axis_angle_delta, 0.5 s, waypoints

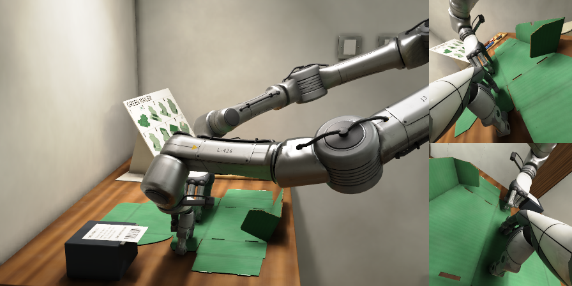R 721 -41 18, 2 1 -100, 21 98 1, 80, tips 11 3 134, 25 99 135, 7 100 135, -11 100 131. L 725 143 7, 0 -13 -99, 1 99 -13, 31, tips 14 -17 121, 17 -82 123, 7 -47 80, -11 -44 71. Base. Camera 538 1118 463, 12 -97 -22, -99 -12 -1

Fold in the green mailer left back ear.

right position: -0.3 -0.1 -1.0; rotation: -0.40 0.87 0.28 0.9; gripper: 6.6; thumb: 0.1 0.8 0.0; index: 0.0 0.0 0.0; middle: 0.1 -0.6 0.1; ring: 0.0 -0.1 0.0
left position: 0.0 -0.4 0.8; rotation: -0.93 0.38 0.03 1.2; gripper: 1.7; thumb: 0.1 -0.6 0.2; index: 0.0 0.0 0.0; middle: 0.0 0.0 -0.1; ring: -0.1 0.0 0.0
base: 0.0 0.0 0.0
